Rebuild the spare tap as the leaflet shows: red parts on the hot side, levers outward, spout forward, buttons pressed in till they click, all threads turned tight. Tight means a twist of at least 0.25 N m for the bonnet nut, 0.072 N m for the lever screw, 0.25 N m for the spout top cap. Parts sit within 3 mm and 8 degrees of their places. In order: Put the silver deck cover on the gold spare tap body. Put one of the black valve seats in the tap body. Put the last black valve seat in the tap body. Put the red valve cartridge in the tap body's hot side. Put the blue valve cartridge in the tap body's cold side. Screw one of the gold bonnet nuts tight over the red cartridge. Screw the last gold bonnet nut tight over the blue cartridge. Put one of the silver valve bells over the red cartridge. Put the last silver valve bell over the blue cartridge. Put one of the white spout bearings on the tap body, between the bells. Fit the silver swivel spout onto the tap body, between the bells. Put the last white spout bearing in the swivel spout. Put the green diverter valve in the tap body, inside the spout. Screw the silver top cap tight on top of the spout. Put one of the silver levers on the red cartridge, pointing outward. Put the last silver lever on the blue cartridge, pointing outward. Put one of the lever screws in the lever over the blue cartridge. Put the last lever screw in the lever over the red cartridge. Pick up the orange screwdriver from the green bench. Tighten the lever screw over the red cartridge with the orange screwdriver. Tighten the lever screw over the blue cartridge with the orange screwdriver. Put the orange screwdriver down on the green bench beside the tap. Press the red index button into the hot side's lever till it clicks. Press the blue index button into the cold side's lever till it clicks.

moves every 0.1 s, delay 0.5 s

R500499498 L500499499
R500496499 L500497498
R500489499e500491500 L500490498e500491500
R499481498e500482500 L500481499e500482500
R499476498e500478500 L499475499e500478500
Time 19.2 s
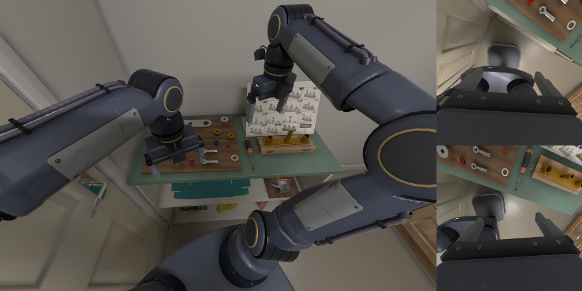C549 R536578350500600500589500545110e559535277 L473594311500600500589500545110e433533243 E473549

R500475498e500479501 L499475498e500479500
R500477499e500480500 L500478498e500479500
R500483499e500479499 L500484499e500479500
R499492498e500486498 L500492499e500486500
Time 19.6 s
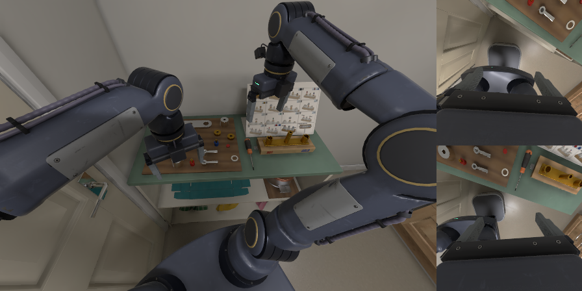C549 R536577350500600500589500545110e559536277 L473593310500600500589500545110e433534243 E473549

R499498498
hold
hold
hold
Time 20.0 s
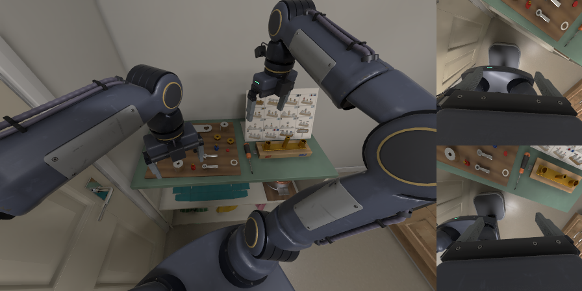C549 R536577350500600500589500545110e559536277 L473593311500600500589500545110e433534243 E473549

hold
B501499496
B503496487
B506493477
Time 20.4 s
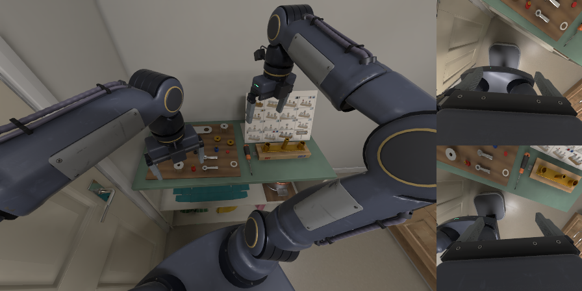C549 R536578350500600500589500545110e559535277 L473594311500600500589500545110e434532243 E473549

B508490467
B510487457
B512485450
B514483442
B515480435
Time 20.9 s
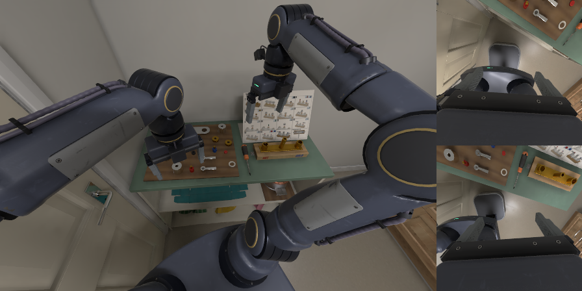C549 R536578350500600500589500545110e559535277 L473594311500600500589500545110e434533243 E473549

B516478429
B517477424
B517477423
L499499497 B519475418
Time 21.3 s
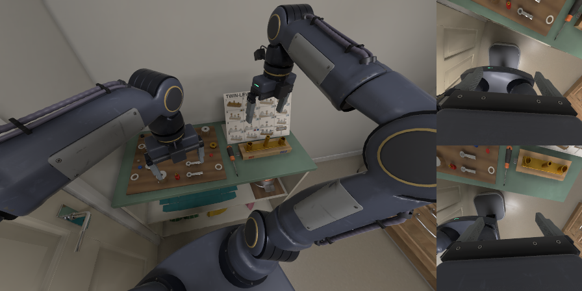C549 R536578350500600500589500545110e558535277 L473594311500600500589500545110e433533241 E473549

B519475418
B518475419
B517476423
B517477424
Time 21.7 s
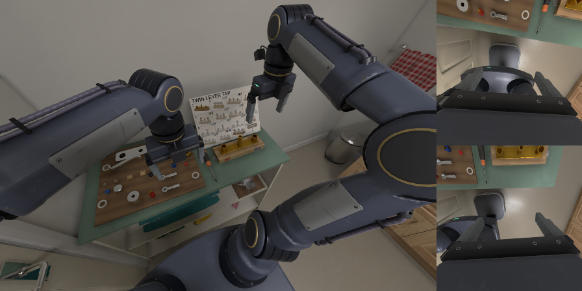C549 R536578350500600500589500545110e557535277 L473594311500600500589500545110e433533239 E473549

B516479429
B515480435
B514482441
B512485449
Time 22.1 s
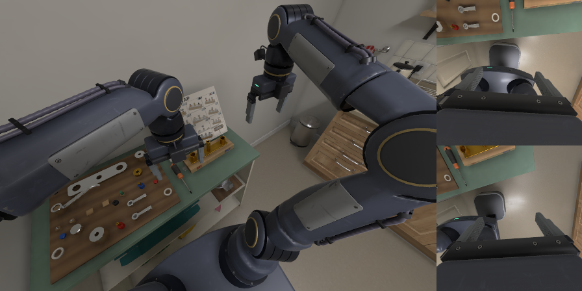C549 R536578350500600500589500545110e559535276 L473594310500600500589500545110e434533242 E473549

B510487457
B508490466
B506493476
B504496486
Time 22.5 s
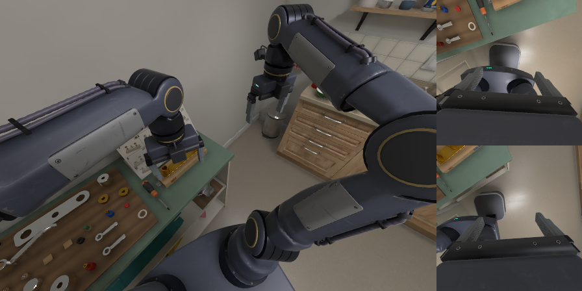C549 R536578350500600500589500545110e559535276 L473594310500600500589500545110e434533242 E473549

hold
hold
hold
hold
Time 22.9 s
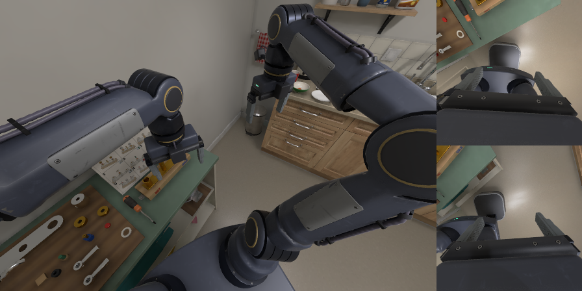C549 R536578350500600500589500545110e559535276 L472594310500600500589500545110e433532242 E473549

hold
hold
hold
E505500
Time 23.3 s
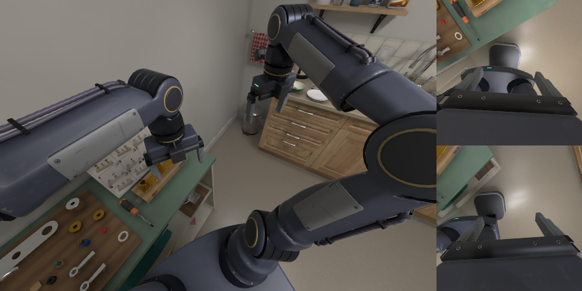C549 R536578350500600500589500545110e559535277 L472594310500600500589500545110e433533243 E473549

E525501
E555503
E590505
E617507
E632508
E632508
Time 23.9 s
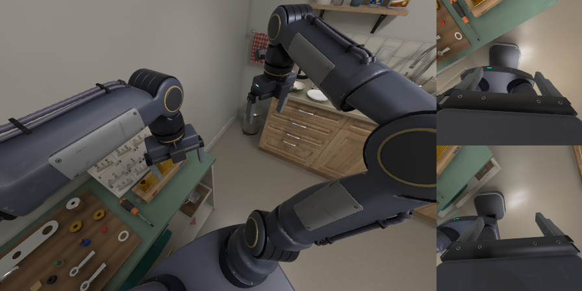C549 R537578350500600500589500545110e559535277 L473594311500600500589500545110e434533243 E473549

E616507
E587505
hold
hold
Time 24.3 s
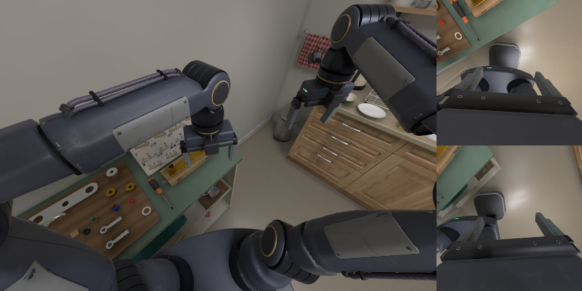C550 R571578333500600500599500515110e570534256 L499594315500600500599500515110e441532263 E491550

hold
hold
hold
hold
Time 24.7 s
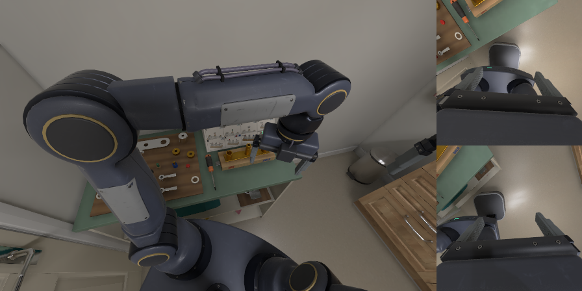C552 R612577284500600500593500464110e573534217 L540593304500600500593500464110e464532287 E521551

hold
L498491500
L496484503
L490486510
L483493519
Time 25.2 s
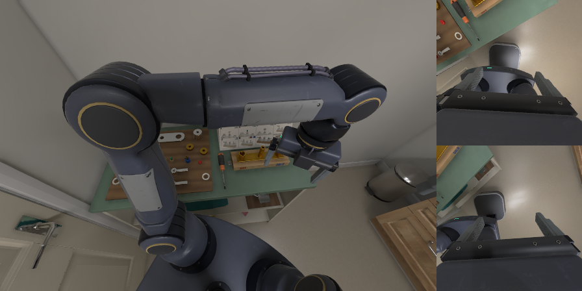C552 R616577274500600500590500457110e572534212 L546593301500600500590500457110e469532290 E525552

L475505529
L469517536500500500475
L467522539
L466524540
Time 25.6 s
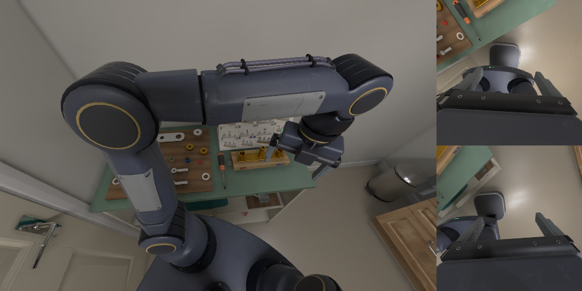C552 R616577274500600500590500457110e572534212 L546590301500600500590500457110e468531290 E525552

L467523540
L467523540
L467523540
L466523540
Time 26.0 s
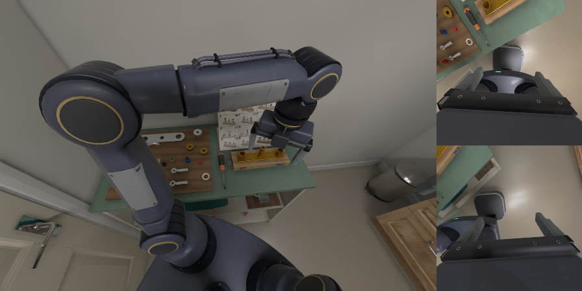C552 R616577274500600500590500457110e572534212 L535593315500600500590500457110e461532292 E525552

L467523539
L468523539
L468523539
L467523539
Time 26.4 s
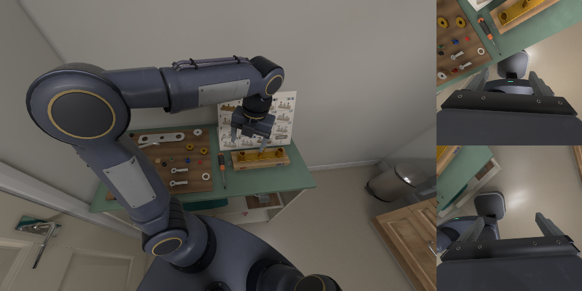C552 R616577274500600500590500457110e572534212 L521603333500600499590500457085e454533294 E525552

L464523539501503500500
L464523536501506500500
L462524534501509500500
L460524533501512500500
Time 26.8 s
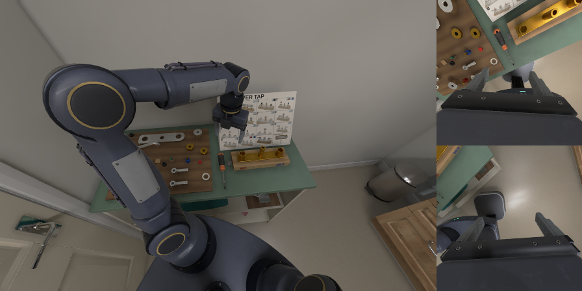C552 R616577274500600500590500457110e572534211 L507613350500600499590500457085e453534297 E525552

L459523530501515500500
L457523527500516500500
L454524525500517500500
L454524522501517500500
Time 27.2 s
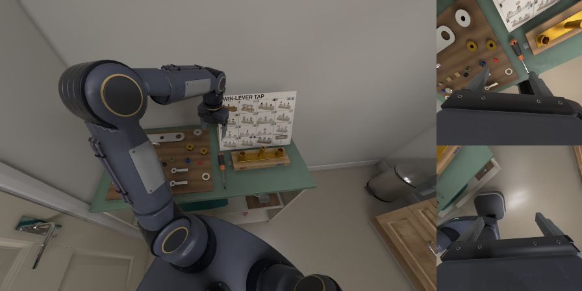C552 R616577274500600500590500457110e572534211 L492624367500600499587500451085e455536304 E525552

L452524519501518500500
L453522518501518500500
L451523518501519500500
L452523517501518500500
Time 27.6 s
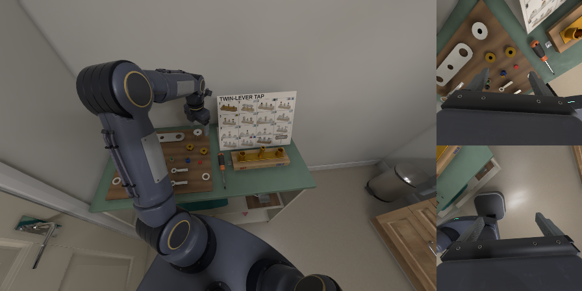C552 R616577274500600500590500457110e572534211 L474635380500600499575499433085e454540312 E525552

L450523517500518501500
L451523517500518501500
L451523517501517500500
L451524517501515500500
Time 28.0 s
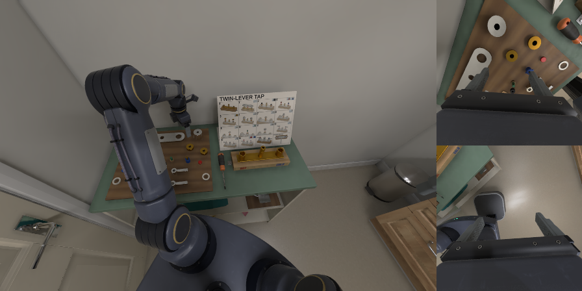C552 R616577274500600500590500457110e572534211 L454645389501600500554499416085e449546321 E525552

L455524516501513500500
L462525513501511500500
L475523508501507500500
L489520503500503501500
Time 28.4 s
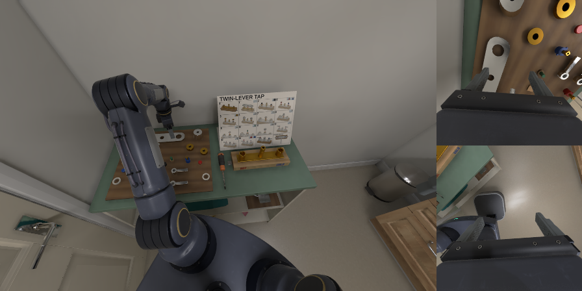C552 R616577274500600500590500457110e572534211 L433655397500600499530499405085e442555329 E525552

L498512501500501501500
L500505500
L501500499501500500500
L501499498
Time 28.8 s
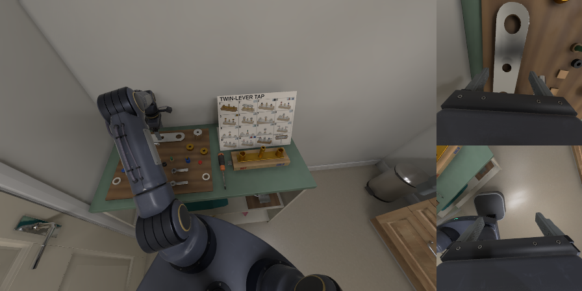C552 R616577274500600500590500457110e572534211 L415667403501600500512500401085e433568337 E525552

hold
hold
hold
hold
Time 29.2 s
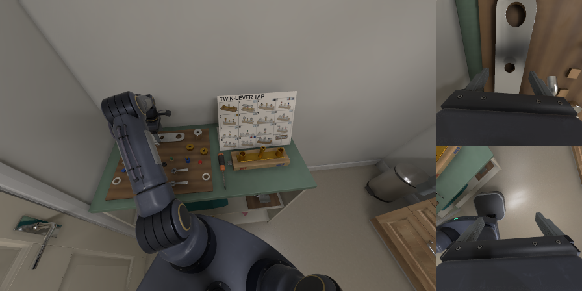C552 R616577274500600500590500457110e572534211 L413671404500600499510499401085e431573339 E525552

hold
L501498498
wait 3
L496500499
L492502499500501500500
L489504498
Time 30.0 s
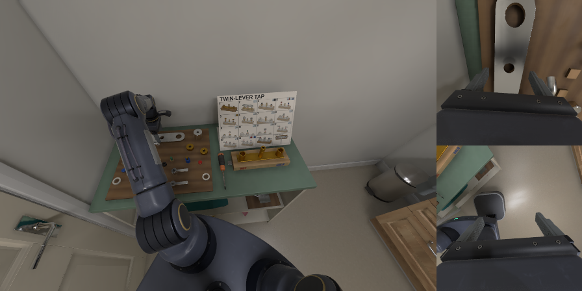C552 R616577274500600500590500457110e572534211 L414671404500600500510500401085e431572339 E525552

L488505498500501500500
L489507498
L492509499
L495510499
L499508499
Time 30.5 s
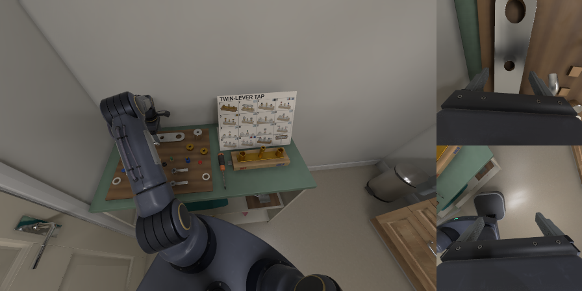C552 R616577274500600500590500457110e572534211 L411672404500600500509500400085e431573339 E525552

L500504499
hold
hold
L501499499500501500460
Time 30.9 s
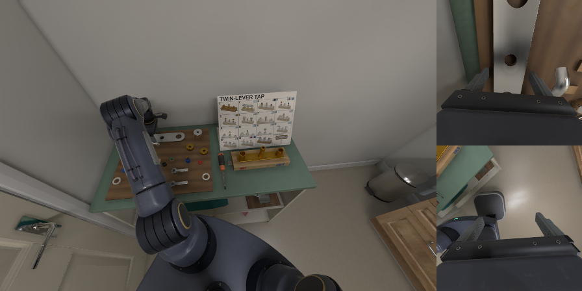C552 R616577274500600500590500457110e572534211 L407676403500600500509500400085e428576340 E525552

L501499499500501500460
L500499499500500500460
L500499499501500500460
L500498499501500500490
L500499499500500500490
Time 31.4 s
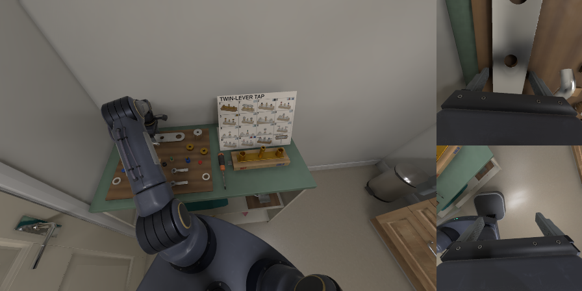C552 R616577274500600500590500457110e572534211 L407678403500600500509500400085e428578340 E525552

L500499499500500500490
hold
hold
hold
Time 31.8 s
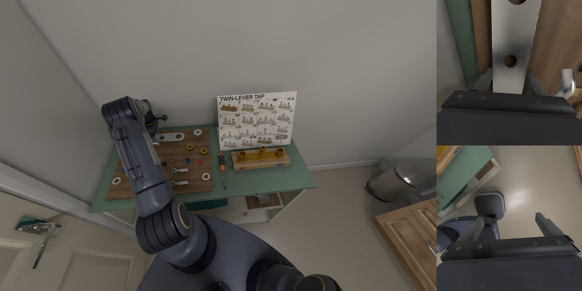C552 R616577274500600500590500457110e572534211 L407678403500600500508500400067e428577340 E525552

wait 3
L500491499
L501481498
L506466497
L513455494
L524454490
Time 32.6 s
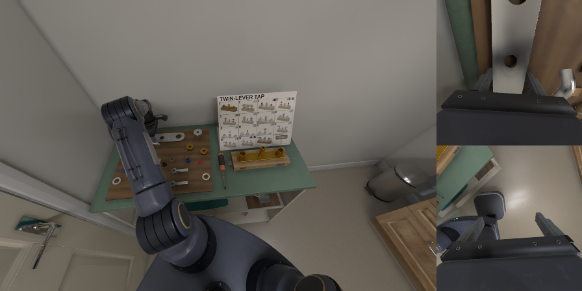C552 R616577274500600500590500457110e572534211 L407678403500600500508500400067e428577340 E525552

L534461485e519466482
L543471482
L547481481499499500500
L550488480
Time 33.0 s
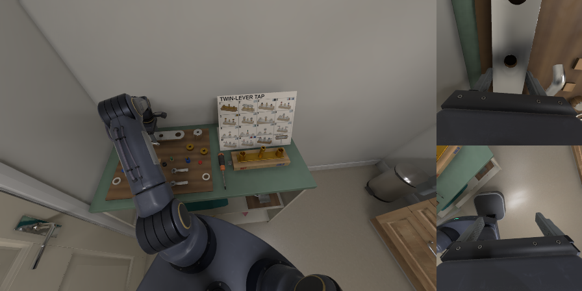C552 R616577274500600500590500457110e573534211 L408671403500600500508500400067e429573338 E525552

L550493479
L551494479500500499500
L550495479
L550495479
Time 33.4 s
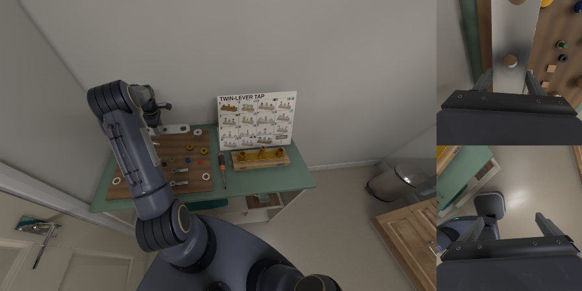C552 R616577274500600500590500457110e572534211 L421655398500600501508501400067e436558330 E525552

L550495479
L550494480
L550495479
L551495479
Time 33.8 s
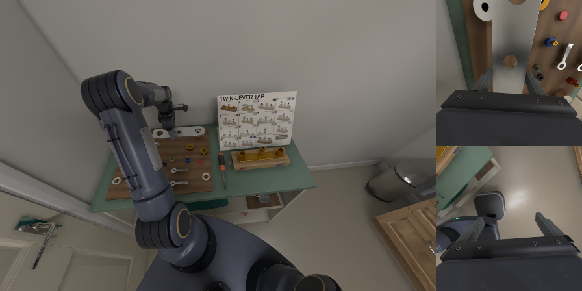C552 R616577274500600500590500457110e572534211 L443651389499600500509500400067e443550323 E525552

L550494479500499499500
L550495479
L550495480
L551495479
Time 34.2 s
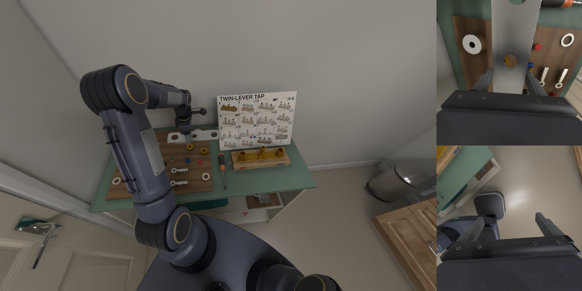C552 R616577274500600500590500457110e572534211 L461650382500600500509500400067e448545319 E525552

L550495479
L550495479
L548495480
L550494480
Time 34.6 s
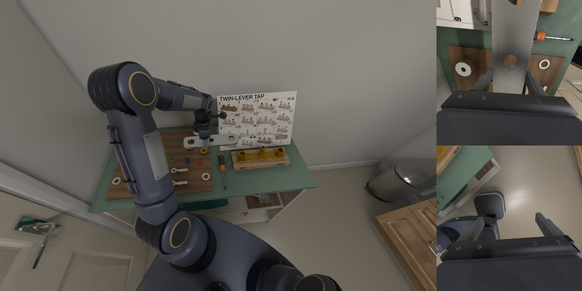C552 R616577274500600500590500457110e572534211 L483648373500600500510500401067e455542317 E525552

L550495480
L550496479
L550496479
L547498481
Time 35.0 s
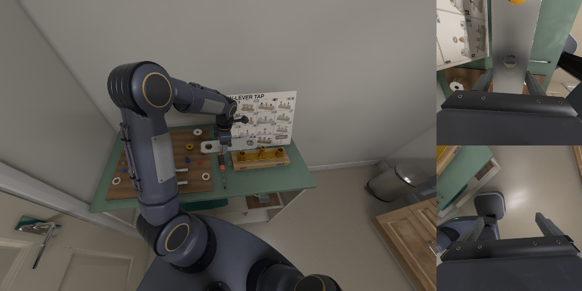C552 R616577274500600500590500457110e572534211 L505646364500600500510500401067e464542317 E525552

L541501483
L530505487
L517507492
L506506497
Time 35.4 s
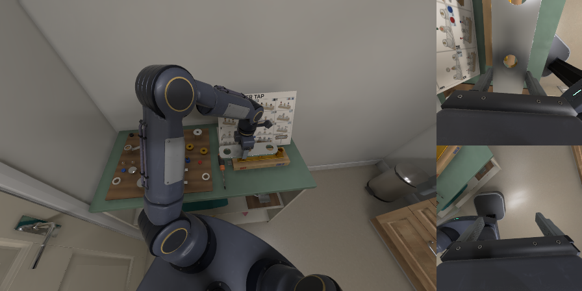C552 R616577274500600500590500457110e572534211 L529645355500600500510500401067e475543317 E525552

L501503499
hold
hold
hold
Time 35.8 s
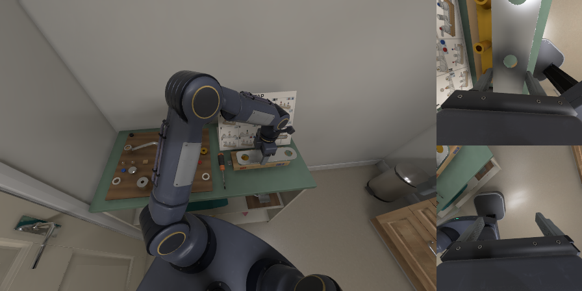C552 R616577274500600500590500457110e572534211 L547646348500600500510500401067e487546317 E525552

hold
hold
L497499500
hold
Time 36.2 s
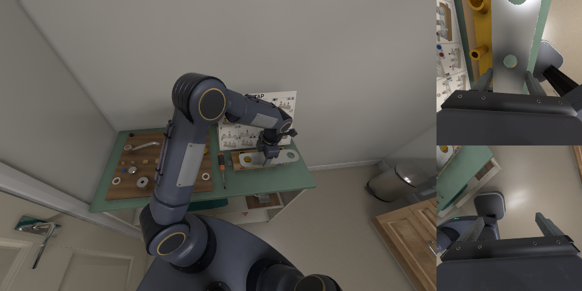C552 R616577274500600500590500457110e572534211 L549648347500600500510500401067e489547317 E525552

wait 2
L499495502500499500500
L498491506
L497490518
L496493530
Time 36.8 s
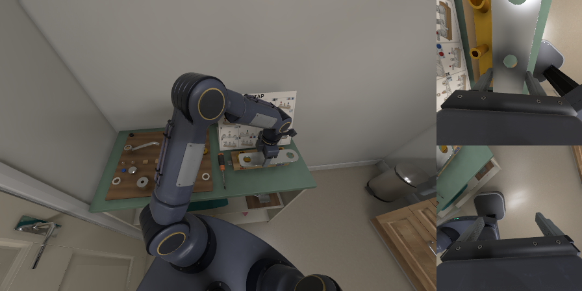C552 R616577274500600500590500457110e572534211 L549648347500600500510500401067e489547317 E525552

L495500535
L496505534
L497509524
L498510512
L498507504
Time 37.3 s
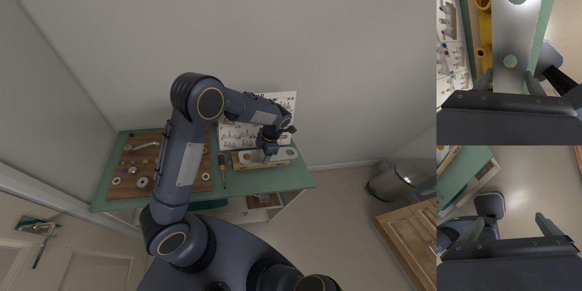C552 R616577274500600500590500457110e572534211 L548645351500600500511500401067e488548318 E525552

L499503500
hold
hold
hold
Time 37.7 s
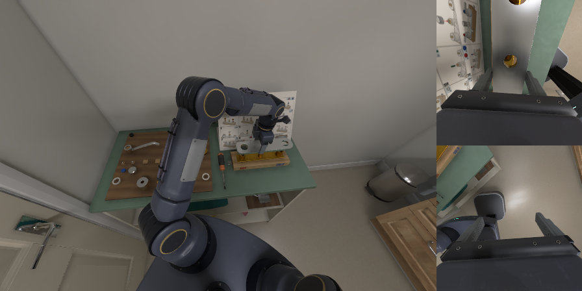C552 R616577274500600500590500457110e572534211 L547647364500600499511499401067e489553324 E525552

hold
L500500500
L500502500500500499500
L499503500
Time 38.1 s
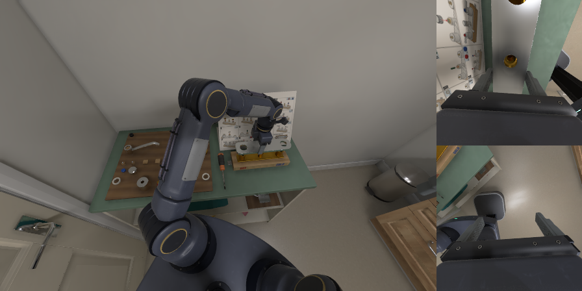C552 R616577274500600500590500457110e572534211 L547650365500600500511500401067e490554325 E525552

L498504499
L499505499
L499505499
L499504500
L499504500
L499505499
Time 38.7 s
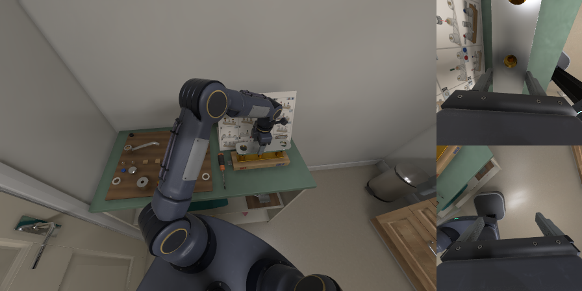C552 R616577274500600500590500457110e572534211 L547651366501600500511500401067e490555326 E525552

L499504499
L499504499
L499504499
L499505499
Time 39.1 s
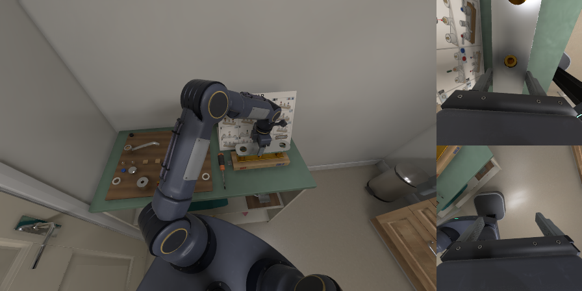C552 R616577274500600500590500457110e572534211 L547653366500600500511500401067e491556326 E525552

L499505500
L499505500
L499504499
L499504499
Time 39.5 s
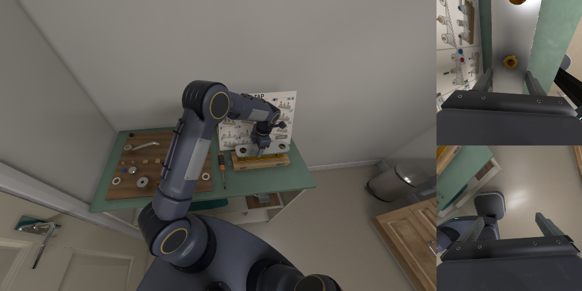C552 R616577274500600500590500457110e572534211 L547656366500600500511500401067e492556327 E525552

L499504499
L499504500
L499505500
hold
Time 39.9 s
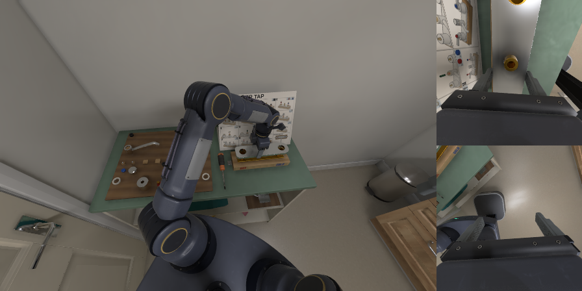C552 R616577274500600500590500457110e572534211 L547659366500600500511500401067e492558328 E525552

L499498500500500499500
hold
hold
hold
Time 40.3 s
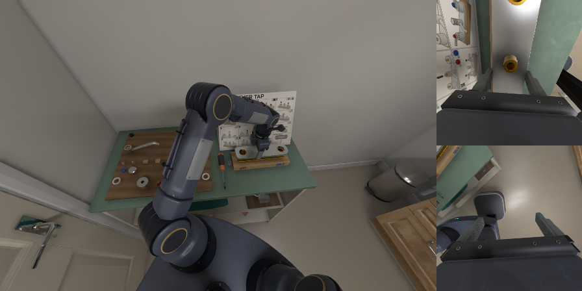C552 R616577274500600500590500457110e572534211 L547660366500600500511500401068e493558328 E525552

hold
hold
L499499499
L499501499
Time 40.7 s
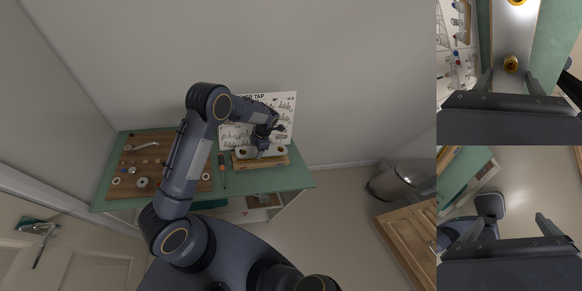C552 R616577274500600500590500457110e572534211 L547660366500600500511500401067e493558328 E525552

L499503500501500499500
hold
L499499500500500500500
hold
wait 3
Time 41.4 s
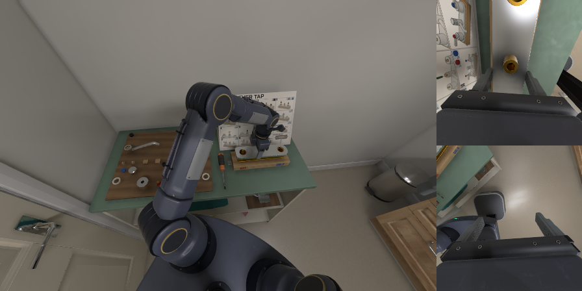C552 R616577274500600500590500457110e572534211 L547661366500600501511501401067e493558328 E525552

L499498499500500499500
hold
L499500499500499499500
L499501499
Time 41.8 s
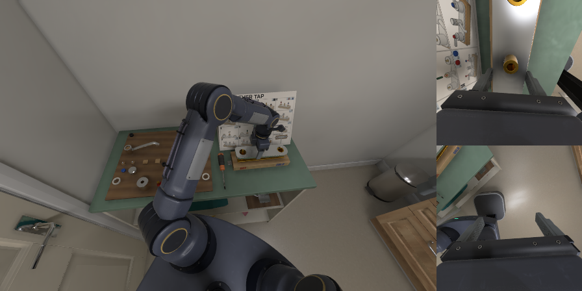C552 R616577274500600500590500457110e572534211 L547661366500600500511500401067e493558328 E525552

L499502500
L499503500
L499503500
L499502500
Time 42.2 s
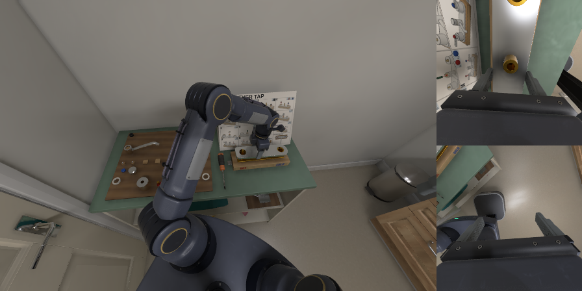C552 R616577274500600500590500457110e572534211 L547661366500600500511500401067e493558328 E525552

L499502500
L499502500
L499502500
hold
